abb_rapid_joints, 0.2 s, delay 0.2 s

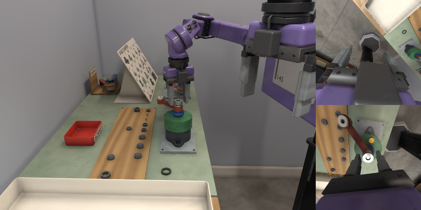R joints 105 49 81 115 -47 -106 2, 442 -153 155, 0 0 -100, -99 -13 0, 45. L joints 151 68 61 118 72 135 -159, 374 282 333, 0 0 -100, 38 -92 0, 94. Torso joints 776. Base. Camera 616 648 500, -11 -91 -41, -99 14 -3
T_ROB_R: MoveAbsJ [104.7,48.9,80.7,115.4,-46.8,-106.1,2.0], vmax, fine, tool0;
T_ROB_R: g_MoveTo 44.8;
T_ROB_L: MoveAbsJ [151.3,67.7,61.5,117.7,72.5,134.6,-158.7], vmax, fine, tool0;
T_ROB_L: g_MoveTo 94.0;
Set_torso [776.1];
Set_base [0.0,0.0,0.0];

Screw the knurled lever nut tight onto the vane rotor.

T_ROB_R: MoveAbsJ [93.8,49.1,92.6,115.3,-47.2,-115.2,-61.1], vmax, fine, tool0;
